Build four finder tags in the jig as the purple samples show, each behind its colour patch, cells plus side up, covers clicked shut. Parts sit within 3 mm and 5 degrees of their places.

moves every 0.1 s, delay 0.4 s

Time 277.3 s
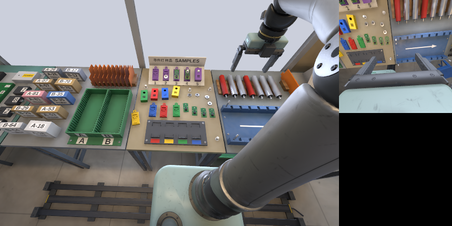C557 R576591358500600500600500495110e546518273

hold
R500502500
R500507500e500507500
R500513500e500514500
R500519500e500519500
R500523500e500520500
R500525500e500521501
R500524500e500521501
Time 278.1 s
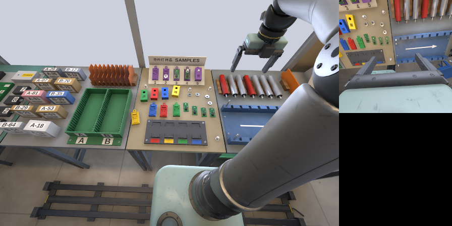C557 R576591358500600500600500495110e546518273

R500521500e500521500
R500520500e500521500
R500519500e500521500
R500519500e500521500
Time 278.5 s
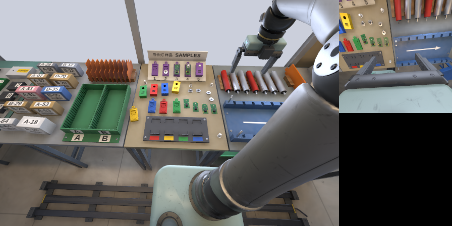C557 R576593358500600500600500495110e547518274

R500521500e500521500
R500522500e500521500
R500521500e500521500
R500520500e500521500
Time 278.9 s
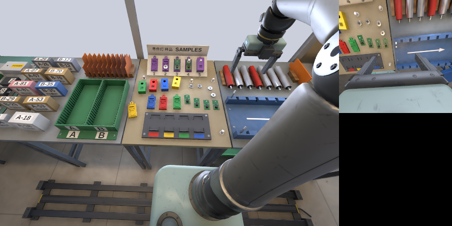C557 R576592358500600500600500495110e547518274

R500520500e500521500
R500517500e500520499
R500511500e500517499
hold
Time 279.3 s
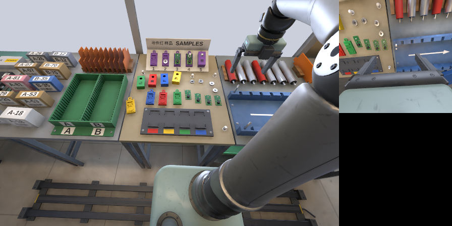C557 R576592358500600500600500495110e547518274

R500501500
hold
hold
hold
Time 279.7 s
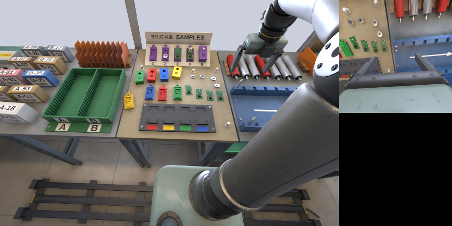C557 R576590358500600500600500495110e546518273

R489502500500500500460
R477504501500500500460
R465507501500499500460
R458510501500499500470
R453512501
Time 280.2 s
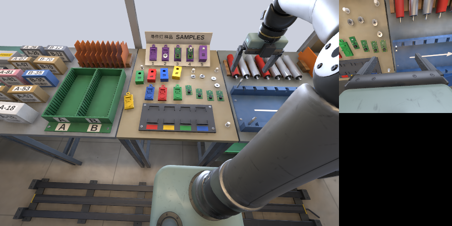C557 R575591358500600500600500495110e546517273

R452514502
R452515502
R453516501
R454518501500499500500
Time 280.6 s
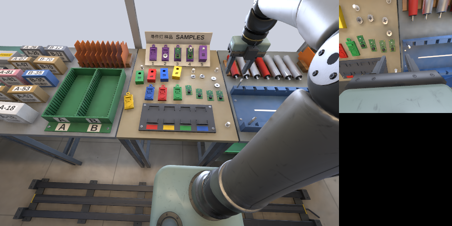C557 R559594358500600500600500496047e542517271

R454519502
R455521502
R457523501
R462524501500499501500
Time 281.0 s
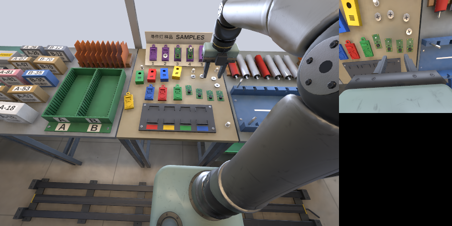C557 R538601359501600500600499496047e540517273

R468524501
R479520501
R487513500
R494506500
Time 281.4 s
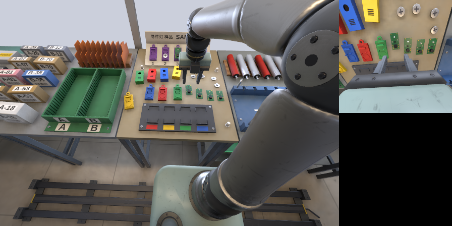C557 R518611359501600500600499497047e540518280

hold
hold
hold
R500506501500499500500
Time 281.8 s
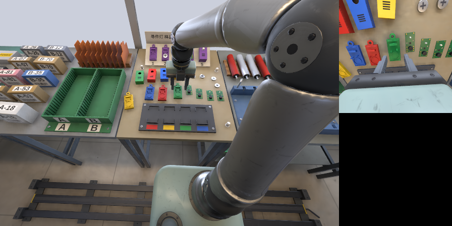C557 R510619360500600500600500498047e539520284

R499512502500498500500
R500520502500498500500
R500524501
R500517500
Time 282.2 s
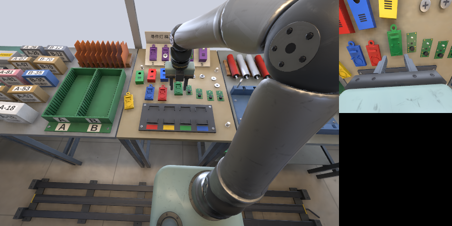C557 R510620360500600500600500499047e539520285

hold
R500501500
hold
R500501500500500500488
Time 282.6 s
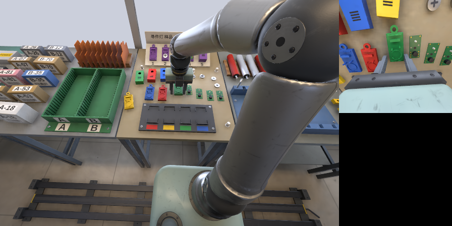C557 R510628360500600500600500500047e540521290

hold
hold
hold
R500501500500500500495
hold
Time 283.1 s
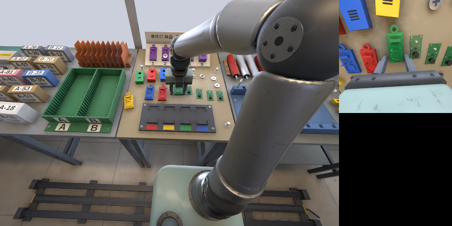C557 R510628361500600500600500500040e540521290

hold
R500490498
R501479493
R505475478
R508478463500501500500
R509485454500502500500
R510494453
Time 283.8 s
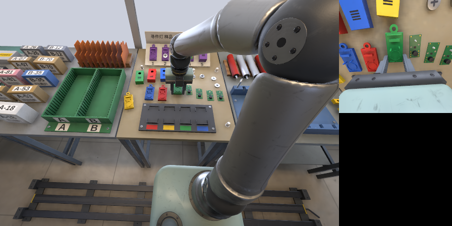C557 R510623359500600500600500500040e539520286

R510500458499501500500
R508503465499501500500
R505505475499501500500
R503505485
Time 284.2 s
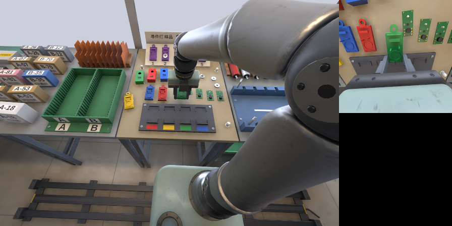C557 R514617341500600501600500499040e535516263

R501505494500501500500
R500503498
R500502500
hold
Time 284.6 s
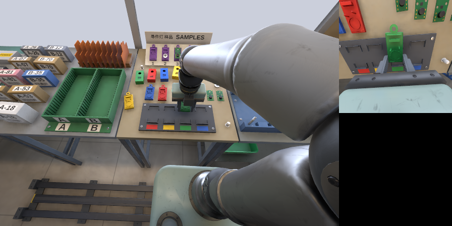C557 R516619329500600500600500497040e533516252

hold
hold
R497500508
R494500517
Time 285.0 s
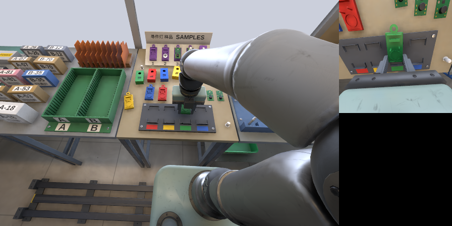C557 R516620329500600500600500497040e533516251

R490500527
R488500534
R488503535
R490506530
R493511519
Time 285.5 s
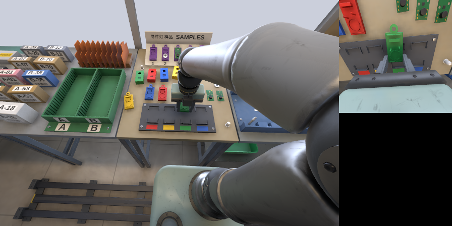C557 R515620334500600500600500497040e535516260

R496515509
R499514503
R500512500
R500507499
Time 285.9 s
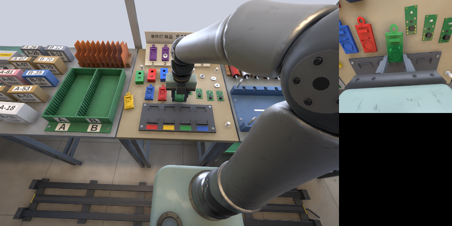C557 R510622348500600500600500497040e537518275

R500503500
hold
R500501500
hold
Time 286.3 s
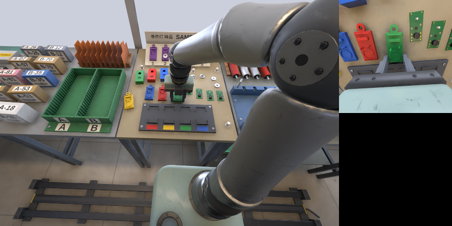C557 R509627349500600500600500497040e538518279

hold
R500500500500500500510
R500500500500500500507
hold
hold
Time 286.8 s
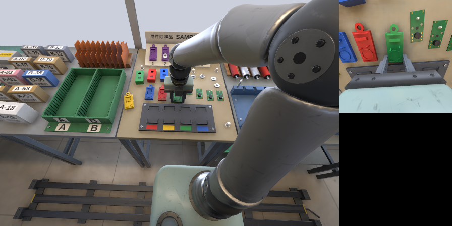C557 R509628349500600500600500497039e538518280

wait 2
R500499504
R501499510
R501500515
R501500516
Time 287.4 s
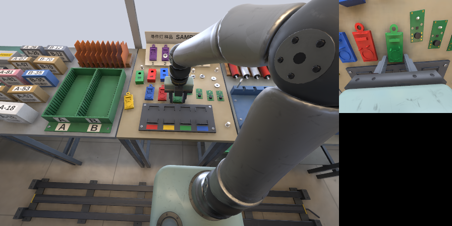C557 R509628349500600500600500497046e538518279

R500501512
R500501506
hold
hold
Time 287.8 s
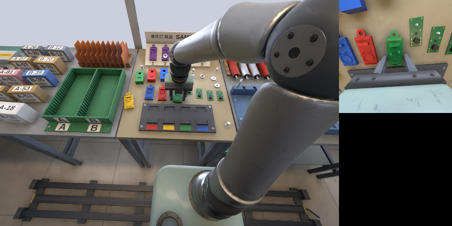C557 R509628354500600500600500496046e539520284

R500500500500500500489
hold
hold
hold
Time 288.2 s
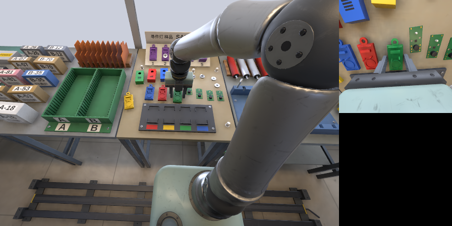C557 R510628356500600500600500497046e539520286

hold
R500500500500500500495
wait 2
R500490499
R500480496
R504476483
R508479469500499500500
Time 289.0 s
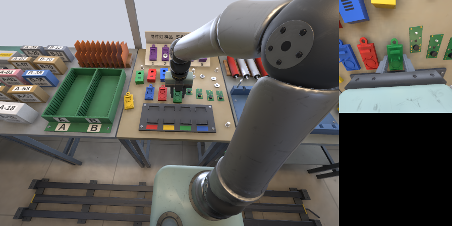C557 R510628356500600500600500497039e539520286

R511486459
R512494457499499500500
R510499461
R508503469
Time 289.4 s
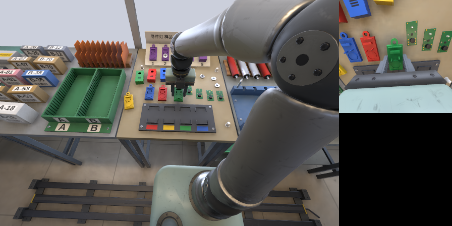C557 R511619349500600501600500497039e537517273

R506505479499499499500e492502478
R503505487e494502488
R501504494500500500500e498500495
R501503498
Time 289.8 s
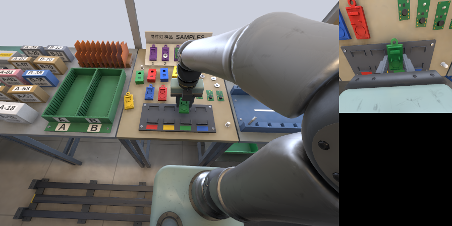C557 R516618332500600500600500498039e534516254

hold
hold
hold
R500508501500499500500
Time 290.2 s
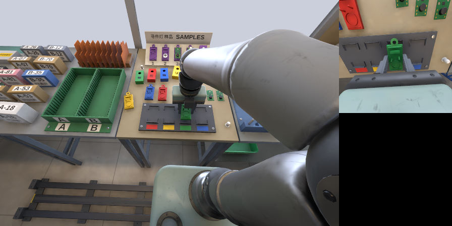C557 R517619328500600500600500499039e532516251

R500515501
R500515500
R500511499
R500506500
R500502500
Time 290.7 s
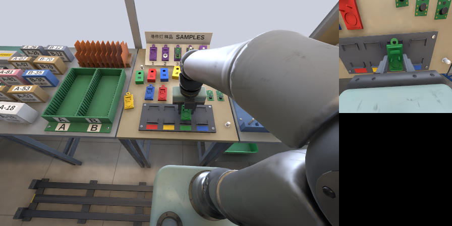C557 R517622329500600500600500500039e533516254

hold
hold
R500501500500500500510
R500500500500500500508
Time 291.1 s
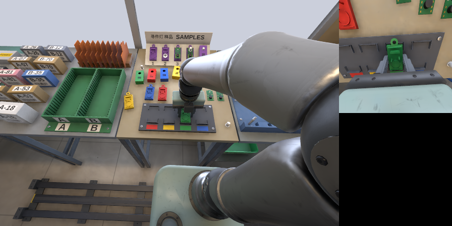C557 R517626329500600500600500500039e533516256

hold
R500497500
R500489500
R498480502
R491476512
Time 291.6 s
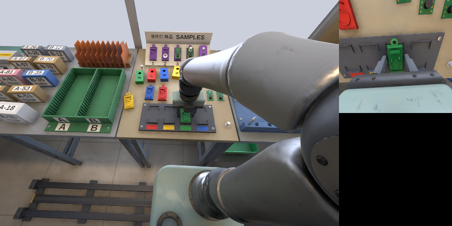C557 R517626329500600500600500500047e533516255

R482477523500501500500
R475485531
R471494535
R470501537500501500500
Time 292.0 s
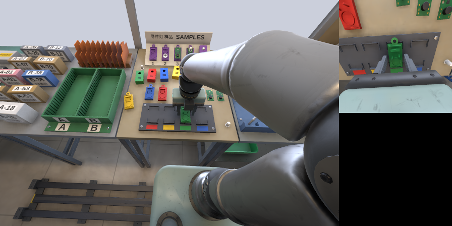C557 R516620330500600500600500500047e533516253

R470505536
R473508533
R477510528500501500500
R484509520
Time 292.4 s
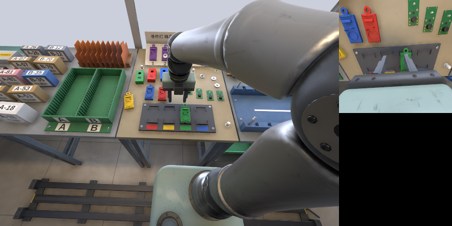C557 R505614343500600500600500499047e536517271

R490507513
R495503505
R498501501501500501500
hold
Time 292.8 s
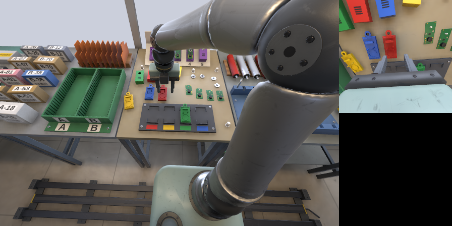C557 R494618357501600499600499497047e537521289

R501500500
hold
hold
R500511500
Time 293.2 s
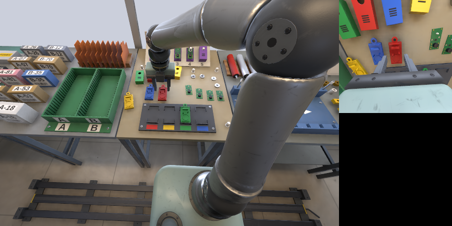C557 R492619359500600500600500497047e537522291

R500521500
R500521501500501500500
R500515500
R500508500
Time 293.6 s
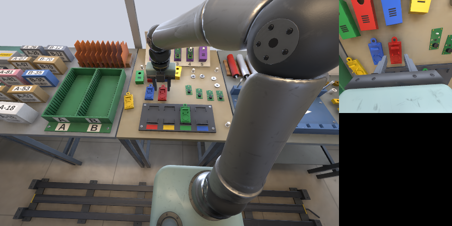C557 R492621359500600500600500497047e537522292

R500503500
hold
R500500500500500500488
hold
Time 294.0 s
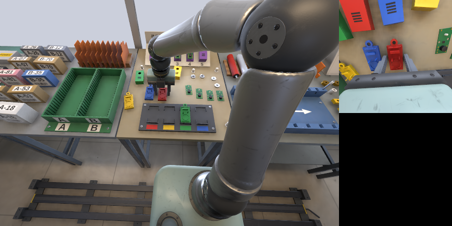C557 R492628359500600500600500496047e537523295

hold
hold
R500500500500500500496
hold
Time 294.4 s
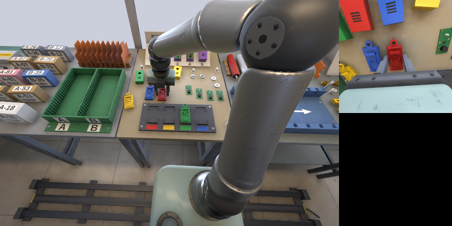C557 R492628359500600500600500496039e537523295

hold
R500490498
R498480493
R494476480
R490478467
R487485458
R486493455499499500500
R488500460
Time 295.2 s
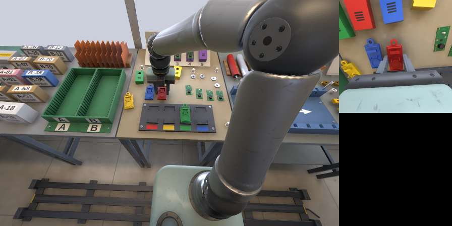C557 R491622357500600500600500496039e536521288

R490504467
R493505478
R496505487
R498504494
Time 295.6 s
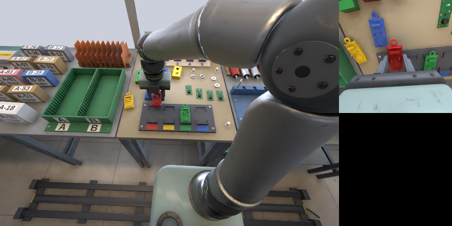C557 R485617339500600500600500497039e534517272

R499503498
hold
hold
hold
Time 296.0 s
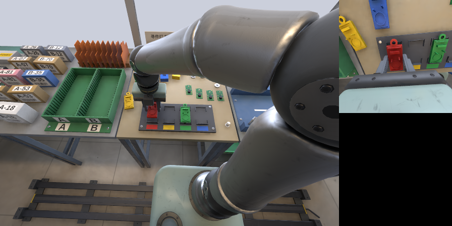C557 R483619330500600500600500497039e533517268

R500508500
R500515500
R500515500
R500511500
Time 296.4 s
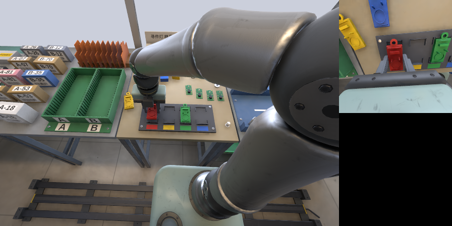C557 R483619330500600500600500497039e533517269

R500507500
hold
R500501500500500500500
hold
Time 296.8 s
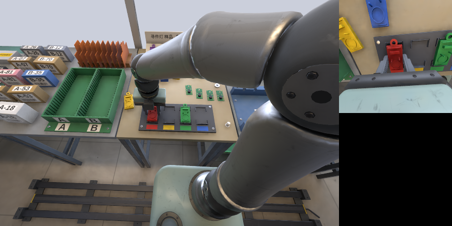C557 R483625330500600500600500497039e533517273

hold
R500501500500500500510
R500500500500500500508
R499499500
R499497500
R500487500
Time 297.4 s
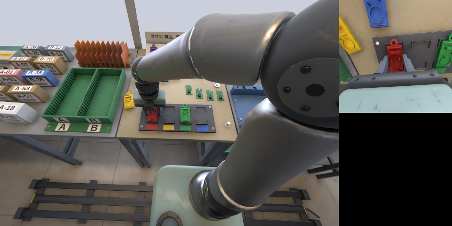C557 R483626330500600500600500497039e533517273

R497476502500499500500
R486470508500495500500
R473470516500491500500
R462480523500490500500
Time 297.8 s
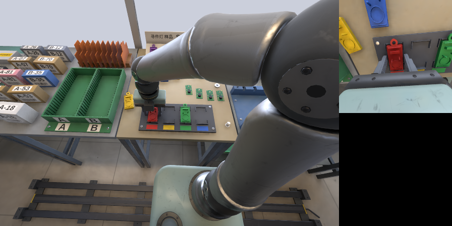C557 R483625330500600500600500497047e533517271

R457492526500490500500e494513553
R458501526500489500500
R462504523500490500500
R471506516500494500500
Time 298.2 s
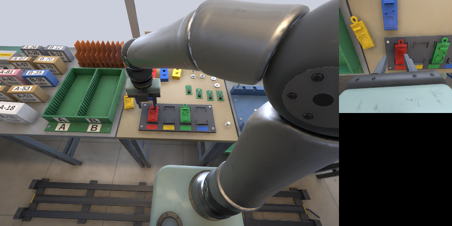C557 R474612335500600500600500506047e532518278

R482506511
R493503505
R498501502
hold
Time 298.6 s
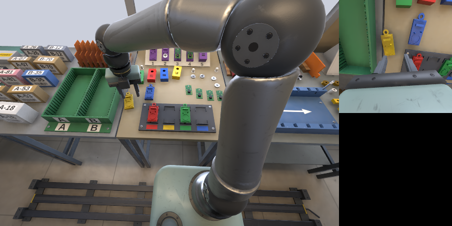C557 R457612345500600500598500521047e527526298

hold
R501521500
R501541500
R500536500
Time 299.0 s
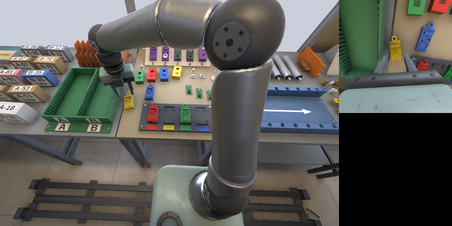C557 R453613347500600500598500521047e525527300

R500519500
R500508500
R500503500
hold
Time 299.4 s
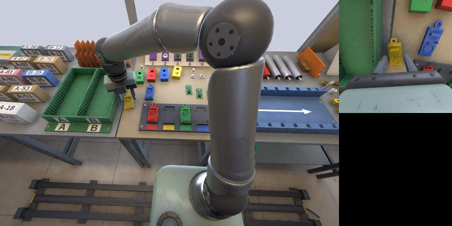C557 R454625347500600500598500521047e524529304

hold
R500500500500500500488
hold
hold
hold
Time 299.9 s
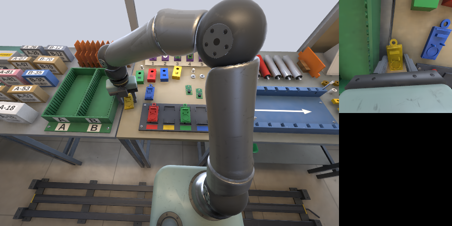C557 R454628347500600500598500521047e523530305

hold
R500500500500500500496
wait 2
R500488500
R501476500
R508467497
R517465494
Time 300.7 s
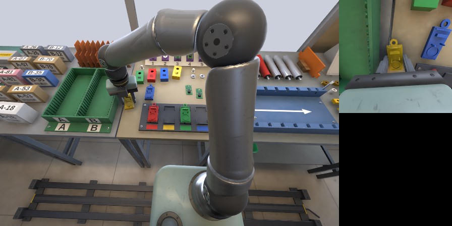C557 R454628347500600500598500521039e523530305

R531474487500503500500
R543488482500506500500
R549496480499506500500
R550499481499506499500
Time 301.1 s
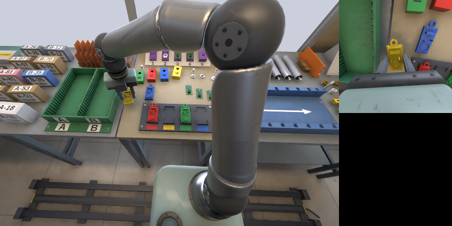C557 R457615346500600500598500521039e527525297

R550502481500507499500
R547505481500507500500
R542508483500506500500
R534510487500506499500
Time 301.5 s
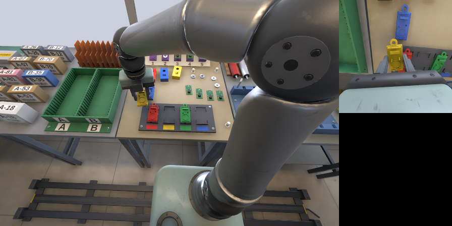C557 R478611338500600500599500512039e533518276

R523510491499506499500
R513509495499506500500
R506506498
R501503499
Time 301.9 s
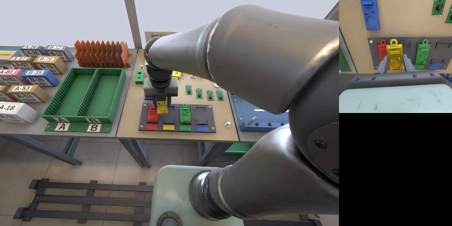C557 R496615331500600501600500502039e533516258

hold
hold
R500500501
hold
